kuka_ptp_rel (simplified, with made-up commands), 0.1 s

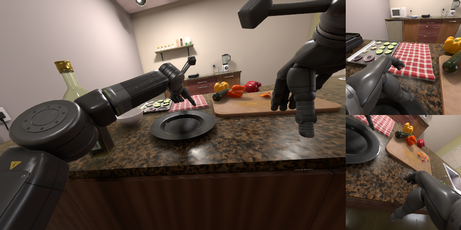R joints 140 23 -67 87 -101 108 -120, 577 -80 1014, 0 0 -100, 100 0 0, 96, tips 15 -12 123, 21 106 124, 4 106 125, -13 107 122, -28 104 102. L joints 147 21 -116 53 83 -58 94, 838 203 982, 50 -32 -81, -68 -72 -13, 81, tips 15 1 124, 24 -95 126, 6 -95 125, -10 -40 66, -21 -39 60. Torso joints 56. Head 24 -1. Camera 296 37 1134, 84 41 -35, 38 -91 -16

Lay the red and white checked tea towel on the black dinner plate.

L: PTP_REL {A1 -2.21, A2 -1.53, A3 0.90, A4 -4.88, A5 0.66, A6 1.05, A7 -3.04}
L: GRIP(81.0)
